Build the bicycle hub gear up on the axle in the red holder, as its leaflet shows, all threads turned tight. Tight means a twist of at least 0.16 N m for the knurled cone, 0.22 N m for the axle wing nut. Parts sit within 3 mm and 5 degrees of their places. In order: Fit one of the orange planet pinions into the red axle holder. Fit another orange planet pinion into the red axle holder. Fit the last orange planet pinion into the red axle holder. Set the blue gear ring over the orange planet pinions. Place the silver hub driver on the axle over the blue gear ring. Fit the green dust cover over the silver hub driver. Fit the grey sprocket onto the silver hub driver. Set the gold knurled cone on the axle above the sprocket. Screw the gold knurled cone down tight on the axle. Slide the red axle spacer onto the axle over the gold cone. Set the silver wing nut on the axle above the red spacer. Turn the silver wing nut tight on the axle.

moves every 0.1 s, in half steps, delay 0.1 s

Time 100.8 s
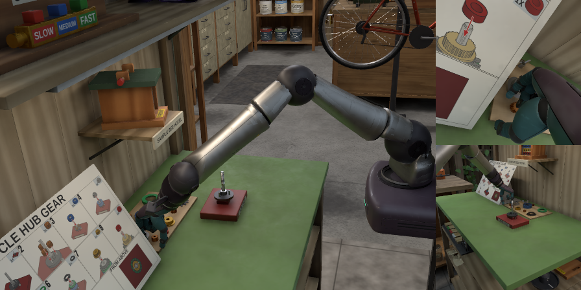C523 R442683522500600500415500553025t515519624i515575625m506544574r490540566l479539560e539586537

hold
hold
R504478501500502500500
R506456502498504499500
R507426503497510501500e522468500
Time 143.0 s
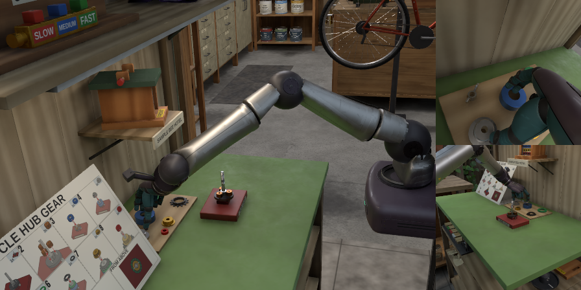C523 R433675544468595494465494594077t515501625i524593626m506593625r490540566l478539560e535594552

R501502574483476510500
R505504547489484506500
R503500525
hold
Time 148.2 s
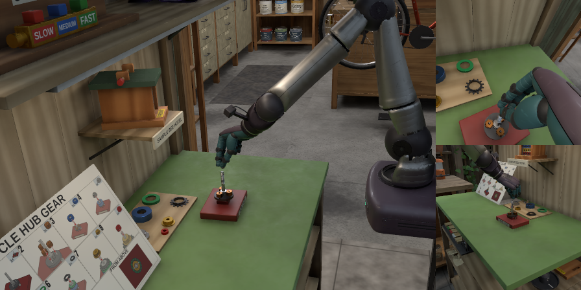C523 R490652571464592481453500588000t515541624i524550625m506550625r490540562l479539556e591549562

R461496489503502503500t500474502i502527503m501525503r500500502l500500502
R435496478507502505500t500462501i501538501m501536501r500501504l500500504
R414500467510502508500t500468499i499527499m499533498
R401516456514500512500i498518497r500500502
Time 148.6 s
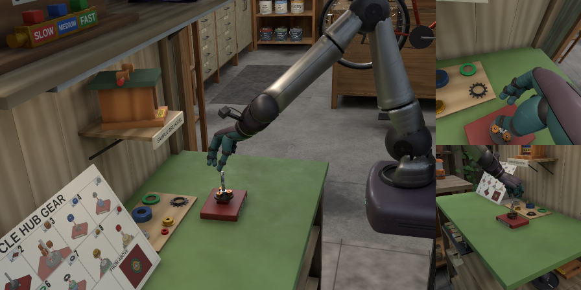C523 R484652569463591483454498589040t515519626i526575628m507573628r490540563l479539557e586551563

R394536448518500514500r500499501l500500501
R392560452520506515500m500502500
R391574465520512515500
R389578481519520512500
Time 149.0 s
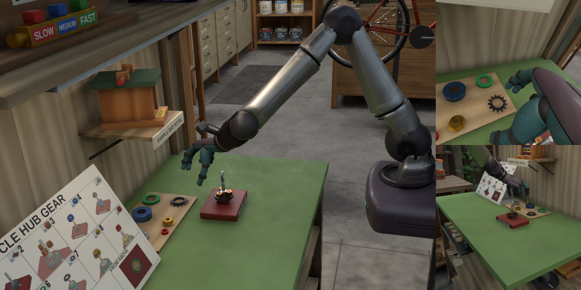C523 R466657562457590492455487588076t515501624i524592625m506593625r490540566l479539560e569559563

R384574494515526510500
R376566502510524506500
R377558505504516501500
R395540505493498495500
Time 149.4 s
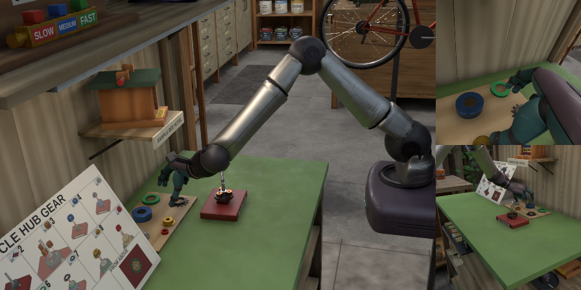C523 R446669560453588505467477591077t515501624i524593625m506593625r490540566l479539560e547577558

R419520502482482491500
R450504501478470489500
R472498500478468489500
R486500498483470489500
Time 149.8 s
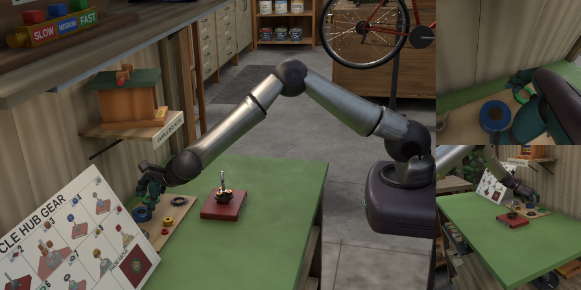C523 R431675560457590498461484591077t515501624i524593625m506593625r490540566l479539560e539589561

R493506497486476492500
R496506499491484494500
hold
hold
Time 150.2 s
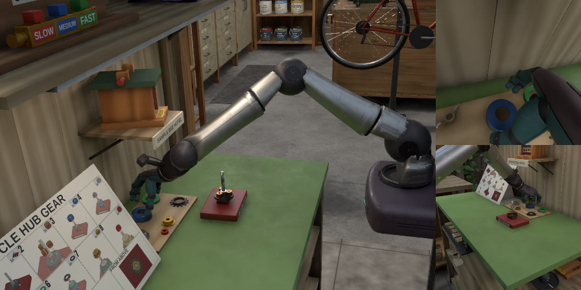C523 R429676559463592485449493585077t515501624i524593625m506593625r490540566l479539560e540590567

R504498501
hold
hold
R503512503t500506500i500494500m500495500
R503526503
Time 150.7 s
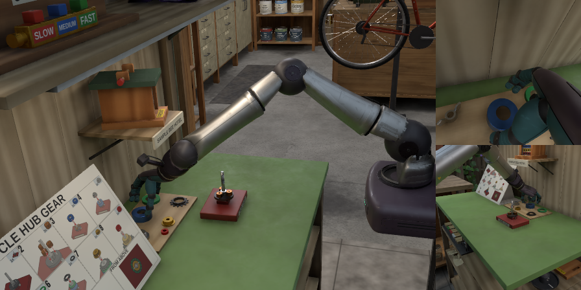C523 R429676559464592483447495584077t515501624i524593625m506593625r490540566l479539560e540590568

R504534501t500506500i500494500m500495500
R502528501t500505500i500494500m500495500
R502518501t500505500i500494500m500495500
R502510501t500505500i500494500m500495500
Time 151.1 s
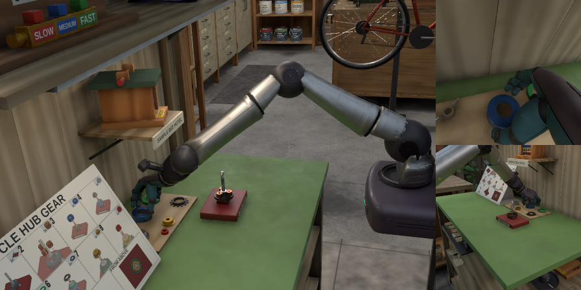C523 R429680559464592483447495584065t515507624i524586625m506587625r490540566l479539560e539592568

Rt500505500i500495500m500495500
Rt500499500i500499500m500495500
Rt500499500m500495500
Rt500505500i500498500m500499500
Rt500513499i499494500m500497499r500501498l500500498
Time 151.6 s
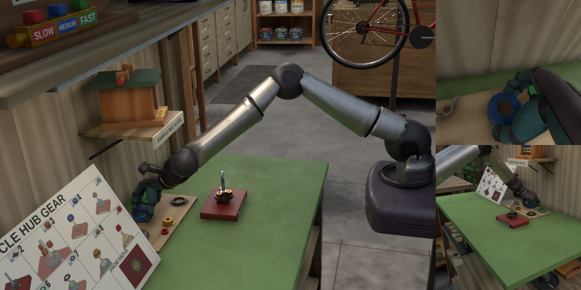C523 R429682559464592483447495584056t515509624i524580625m506580626r490540566l479539560e538593568

Rt501519498i499491499m500494498r500500497
Rt501518498m500492498l501500497
Rt501519498i499490499m500491498r500500497
Rr500500497l501501497
hold
Rr500500497l500500498
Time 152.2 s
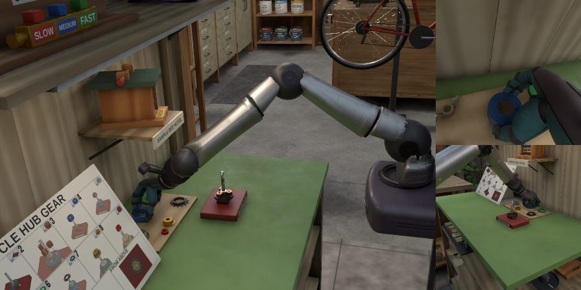C523 R429682559464592483447495584053t515512624i524580625m506580625r491540562l479539556e538593568

Rl500500498
R504488501r499501497l500500498
R503472503501502503500
R504458506505510504500l500501498
R505454509508518507500
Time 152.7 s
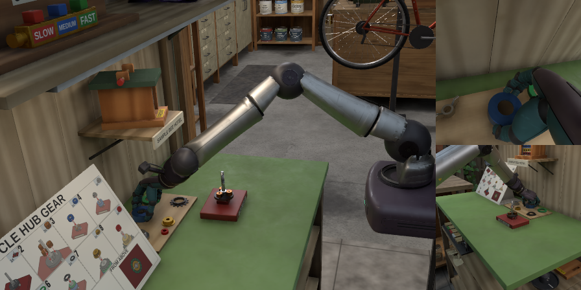C523 R429681559464592483447494585053t515512624i524580625m506580625r490541558l479540553e539592568

R510462513513528510500r500501499
R515468517519534512500
R534478522521534513500
R563490525518530509500r500501499l500501500
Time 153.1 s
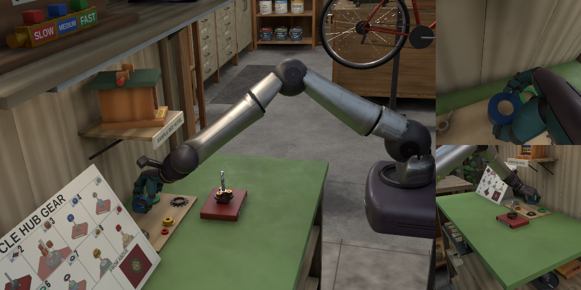C523 R430675561459591492457488589053t515512624i524580625m506580625r490541557l478541551e539589563

R593492527510516506500
R617486526500498500500
R627466521493486495500
R626444519490480494500
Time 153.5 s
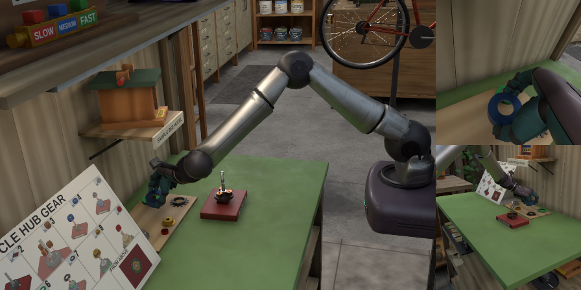C523 R442673565454588506470478593053t515512624i524580625m506580625r490542556l478542551e544581560

R618422513490482494500
R612408511490486494500
R608404509490490494500
R610408510490490492500
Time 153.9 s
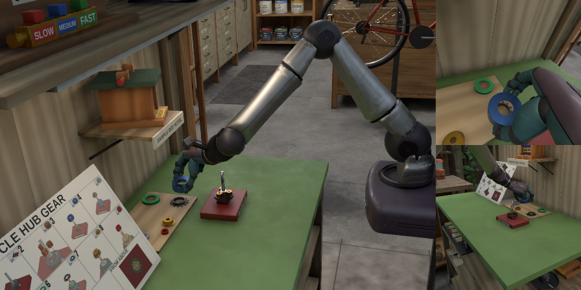C523 R462662568456590497461484591053t515512624i524580625m506580625r490542556l478542551e562564564

R610428510490492492500
R608454511490492492500
R591484509491492494500
R568510508493494495500
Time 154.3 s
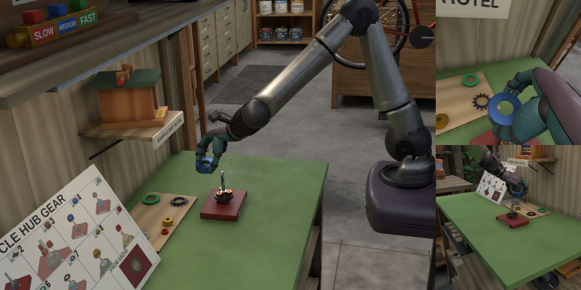C523 R480650569460591490456491589053t515512624i524580625m506580625r490542556l478542551e584552562

R543520505495496496500
R523516503
R511506500498498499500
hold
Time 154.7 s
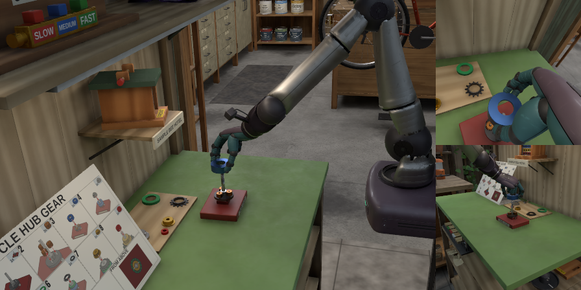C523 R489652570462592486453495588053t515512624i524580625m506580625r490542556l478542551e590549560

R504498501
hold
R504500501
R502510501
R502524501
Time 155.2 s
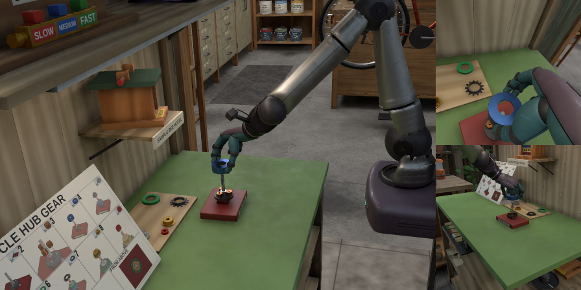C523 R490652570463592485453495588053t515512624i524580625m506580625r490542556l478542551e590549560

R502544501
R504562501
R504568501
R502566501
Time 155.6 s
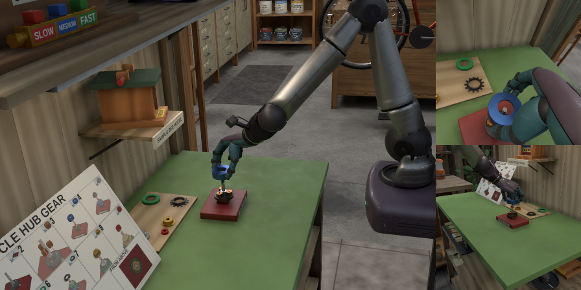C523 R490659570463592485453495588053t515512624i524580625m506580625r490542556l478542551e586551562

R502552501
R503540499
R504528500
R504522501
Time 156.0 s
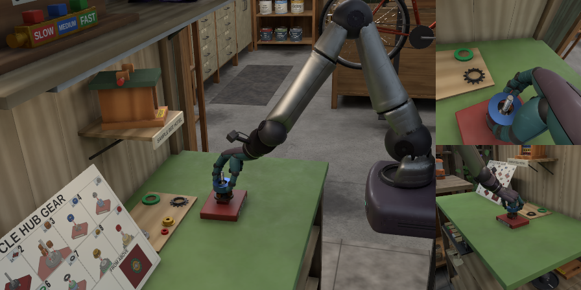C523 R489668570463592485453495588053t515512624i524580625m506580625r490542556l478542551e578555566

R504518501
R502514501
hold
hold
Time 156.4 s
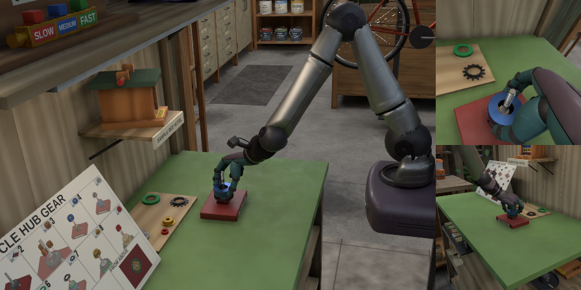C523 R490672570463592485453495588053t515512624i524580625m506580625r490542556l478542551e575557567

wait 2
R502500501t500509499i500495499m500496499
Rt499500500i500499500m500499500
Rt500498500i500502500m500502500
Rt500496500i500504500m500504500
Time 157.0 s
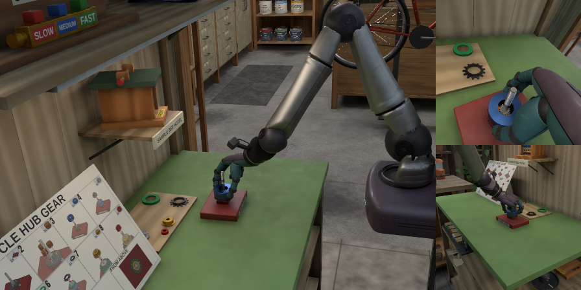C523 R490673570462592485453495588056t515510624i524581625m506581625r490542556l478542551e574557567

Rt500496500i500505500m500505500
hold
Rt500499500r500500503l501498502
Rr500499504l500499503
Rt500501500r500500505l501498506
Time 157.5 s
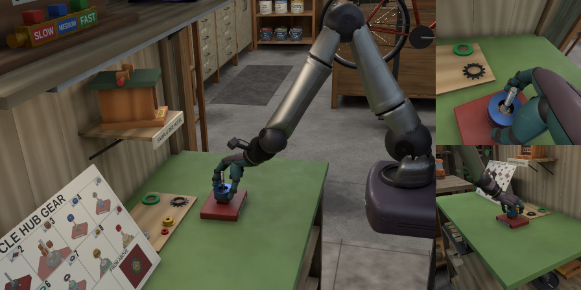C523 R490673570463592485453495588064t515507624i524585625m506586625r490542557l478541552e574557567

Rr500500504
R502488501r500500504l500500503
R502470501l500500502
R502446501r500500502l500500502
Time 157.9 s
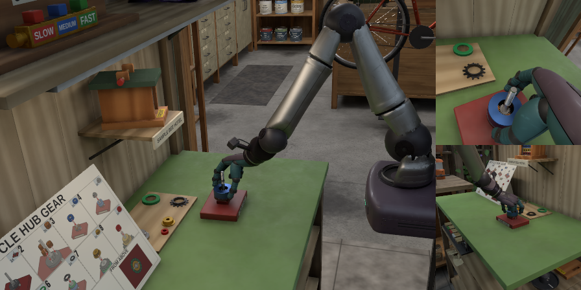C523 R490673570463592485453495588063t515507624i524585625m506586625r490542563l479539557e575557567

R502424501r500499501
R498408495r500499501
R488402482501500498500r500499501
R469418459501500496500r500499501
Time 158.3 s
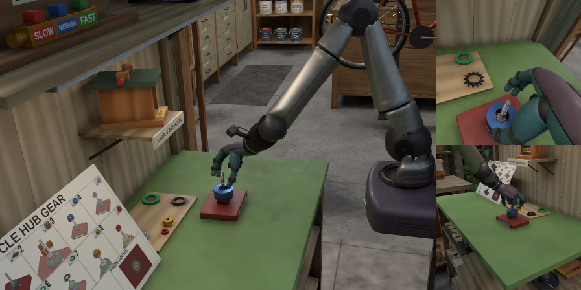C523 R490664570462592486453495588063t515507624i524585625m506586625r490541565l479539559e583552563

R445452433505498493500
R427488414506498491500r500500501
R415516405506496490500
R413534407506498490500
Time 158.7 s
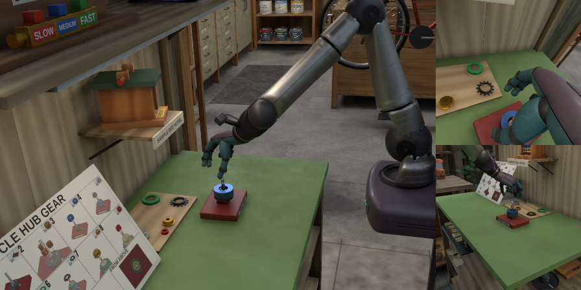C523 R482652561465593487452494588063t515507624i524585625m506586625r490540566l479539559e582552560

R416546408508496490500
R424558409507498492500
R433564408507498492500
R438568408507500492500
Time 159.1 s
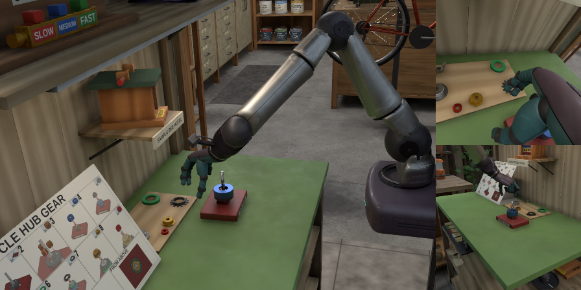C523 R467659545472595491451494587063t515507624i524585625m506586625r490540566l479539559e564561559

R434570411507498492500
R422560426507496492500
R403544452506494491500
R393524483504492491500
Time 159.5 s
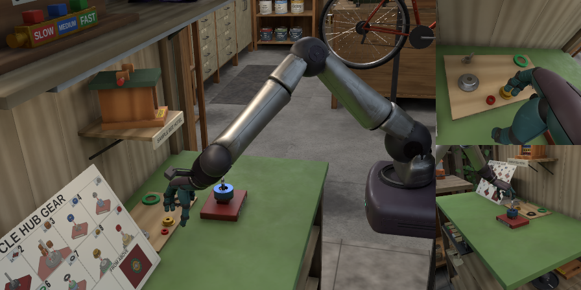C523 R456671531477597495449493586063t515507624i524585625m506586625r490540566l479539559e547575551

R393508509501490492500
R407500523500490494500
R424502528500490496500
R449506525
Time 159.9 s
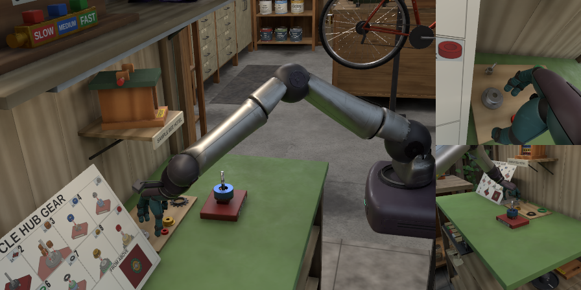C523 R438674529483598495445494583063t515507624i524585625m506586625r490540566l479539559e537590549

R472506515
R491502507500498500500
hold
hold
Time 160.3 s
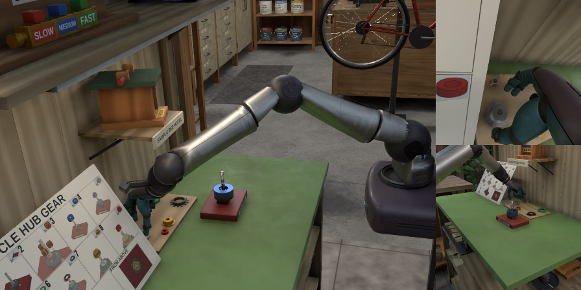C523 R432675532484599495442495581063t515507624i524585625m506586625r490540566l479539559e534596549

hold
R502512501t500505500i500495500m500495500
R502526501
R504534501t500505500i500495500m500495500
R504530501t500504500i500495500m500495500
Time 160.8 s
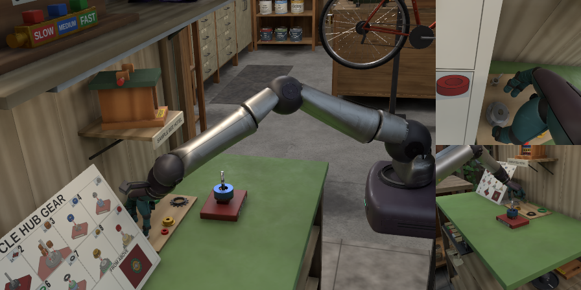C523 R432677532485599495442495581056t515511624i524582625m506582625r490540566l479539559e534597549

R504518501t500504500i500495500m500495500
R502510501t500504500i500495500m500495500
Rt500504500i500495500m500495500
Rt500504500i500495500m500495500
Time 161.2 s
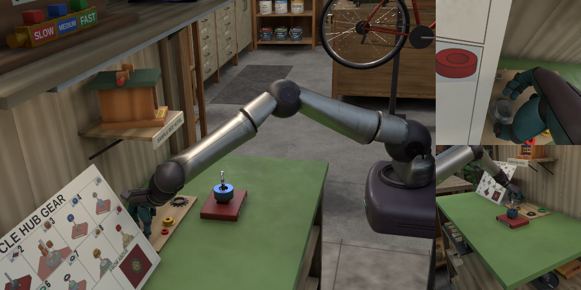C523 R432681532485599495442495581046t515515624i524576625m506576625r490540566l479539559e533598549

Rt500504500i500495500m500495500
Rt500504500i500495500m500495500
Rt500504500i500495500m500495500
Rt500505500i500495500m501500500
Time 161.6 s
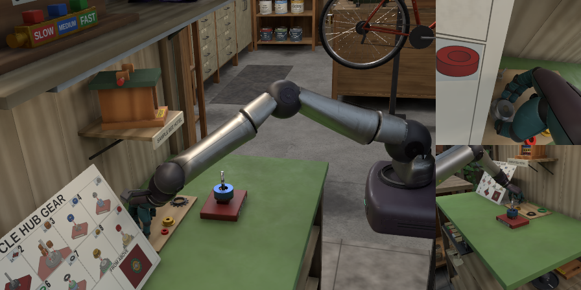C523 R431682532485599495442495581036t515519624i524570625m506571625r490540566l479539559e533599549

Rt500505500i500495500m500501500
Rt499500500i500495500
Rt500505499i499497499m500495499r500500499
Rt501512497i499494498m500492498r500500497l500500498
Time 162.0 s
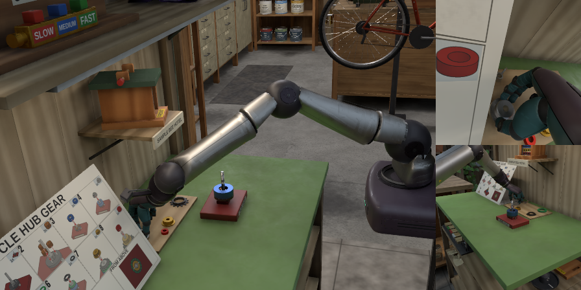C523 R431682532484599495442495581030t515523625i524566626m506571626r490540566l479539559e533599549

Rl501500497
Rt502514497i499494498r500500497
Rt502515497i499492498m499493498r500500497l501501498
Rt502515496i498491497r500500497l500500498
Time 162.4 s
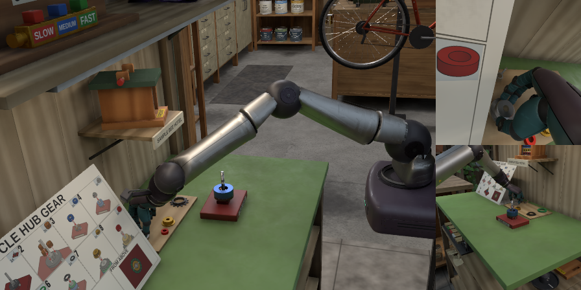C523 R432682532485599495442495581027t515525624i524566625m507567625r490540563l479540556e533599549

Rt502516496r500500497l500500498
Rr500500497l500500498
R506488502l500501498
R508470501r500501497l500501498
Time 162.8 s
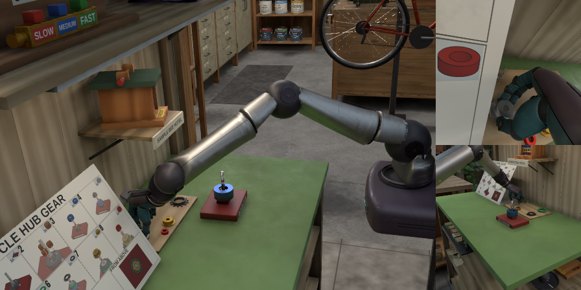C523 R431682532485599495442495581026t515525624i523566625m506567625r490540560l479540554e533599549

R522448500
R542428498501502503500
R569420500r499501499l500501499
R592416502501502503500
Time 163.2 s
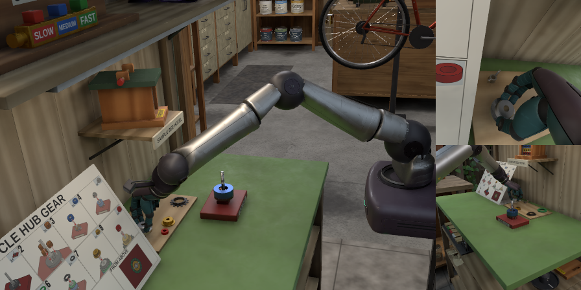C523 R435674532484599495442495582026t515525624i523565625m506567625r490541557l479541552e535593550

R605420517
R610426538r500502499
R609440561
R603452582501498498500
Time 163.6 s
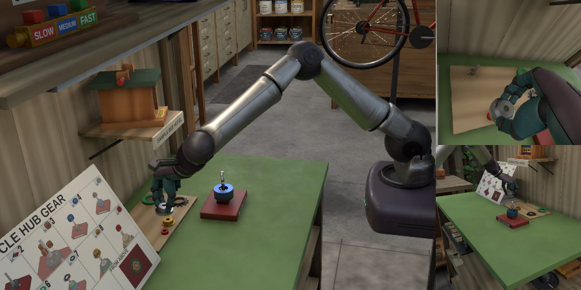C523 R452661535483598496443493582026t515525624i523565625m506567625r490543556l478542551e547576555

R599462596501496498500
R600464601499494497500
R601462597
R601460592499496497500
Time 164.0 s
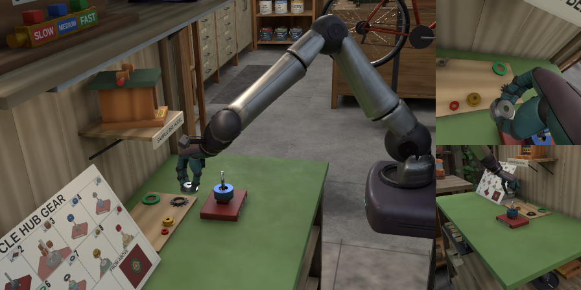C523 R468655550483598495441494580026t515525624i523565625m506567625r490543556l478542551e563563563

R597466586
R587474578501496498500
R573490566
R553504551
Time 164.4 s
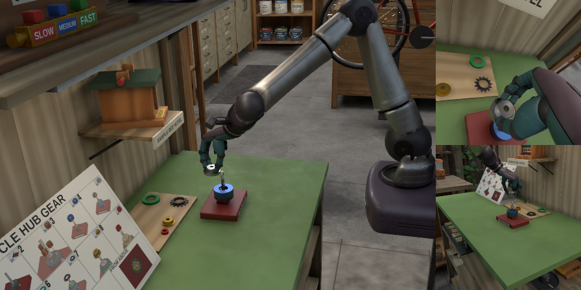C523 R482650562484599495440494580026t515525624i523565625m506567625r490543556l478542551e581553565

R536512534
R519510518
hold
hold
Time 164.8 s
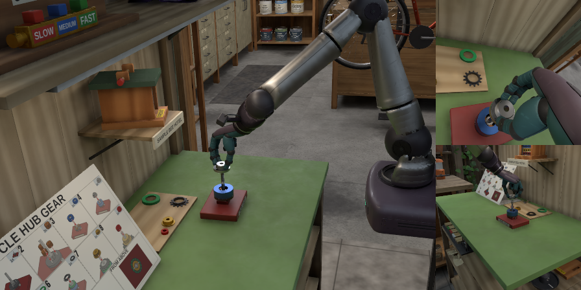C523 R489651569484599495439495579026t515525624i523565625m506567625r490543556l478542551e587551565

hold
R502502501
R501506498
R501512498
R503518499
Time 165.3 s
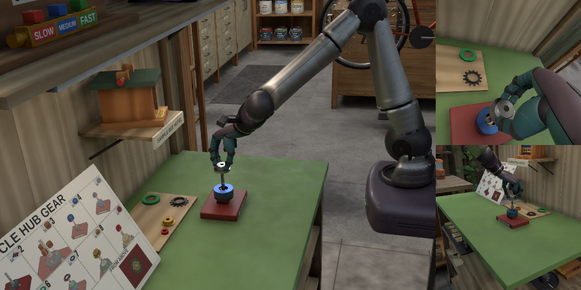C523 R489652569485599495439495579026t515525624i523565625m506567625r490543556l478542551e587551565

R502530501
R504544501
R502552501
R502550501
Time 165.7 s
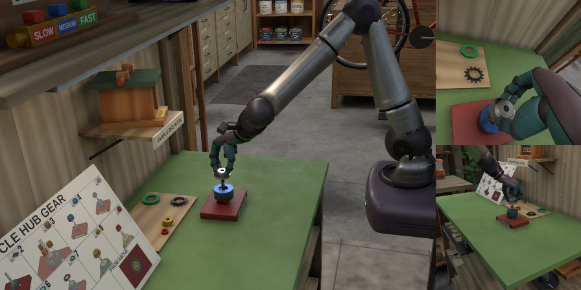C523 R489657569485599495439495579026t515525624i523565625m506567625r490543556l478542551e584552566

R503542499
R504532501499498502500
R502522501
R502516501
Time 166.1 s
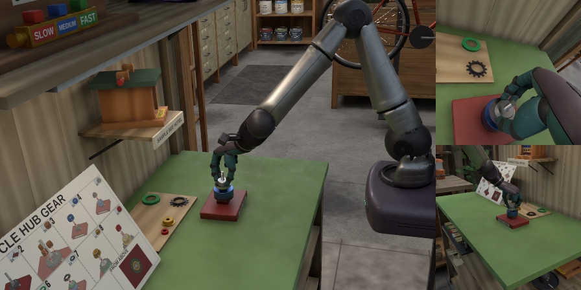C523 R489665569485599495439495579026t515525624i523565625m506567625r490543556l478542551e579555567

hold
hold
hold
Rt502512497i499493498m500497499
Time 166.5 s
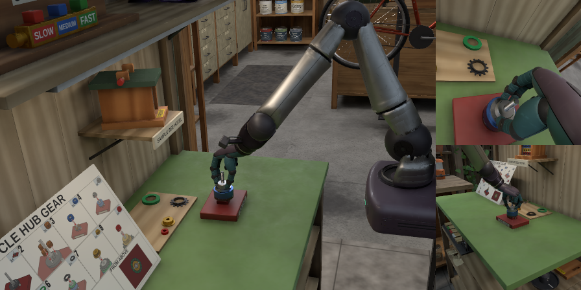C523 R489667569484599494438494578026t515525624i523565625m506567625r490543556l478542551e578556568

Rt501504499i500498499m500499500
Rt500499500i500501500m500501500
Rt500497500i500503500m500503500
Rt500495500i500505500m500505500
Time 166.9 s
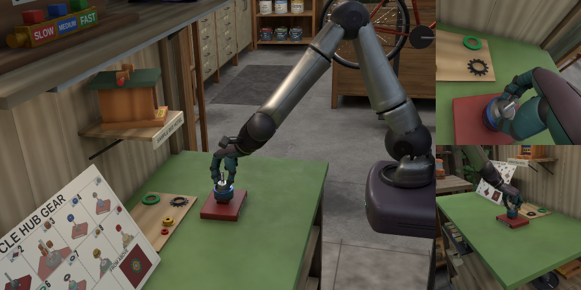C523 R489667569484599494438494578029t515523624i524567625m506568625r490543556l478542551e577556568

Rt500483500i500519500m500517500r500498504l501498502
Rt500479500i500523500m500522500r500499503l500499503
Rt500484500r500498507l501498506
Rr500499504l500499504
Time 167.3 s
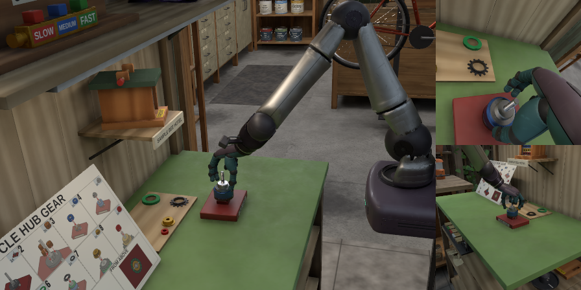C523 R489667569484599494438494578067t514506625i524587626m506587625r490542559l478540554e578556568

Rl500500503
Rr500500502l500500502
hold
R502496501r500500502
R502480501r500500502l500500501
R502458501
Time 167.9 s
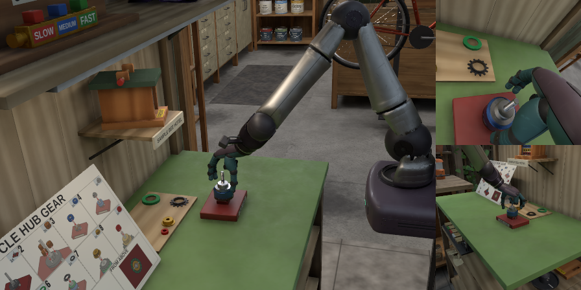C523 R489667569484599494438494578075t514501624i523592625m506592625r490541564l478539558e578556568

R502430501r500499501
R499416504500498500500
R475424514503486499500
R449444525507472499500
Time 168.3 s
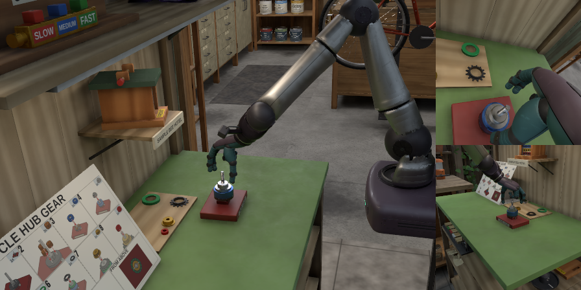C523 R489658569484599495438494578075t514501624i523592625m506592625r490540566l478539559e584553566

R431472533512462503500
R427490535515458506500
R432506531517458511500
R439516529518460514500
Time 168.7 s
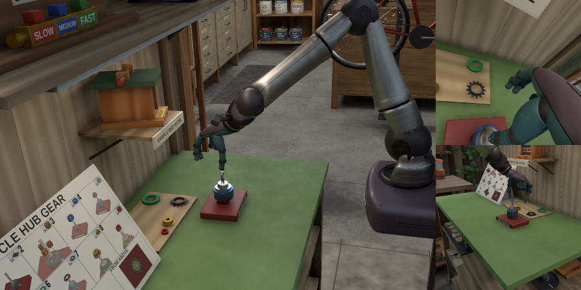C523 R479651574484599497425490565075t514501624i523592625m506592625r490540566l478539559e583554570

R446526528517460516500
R455536525516458515500
R465544527512458513500
R476550527510456508500
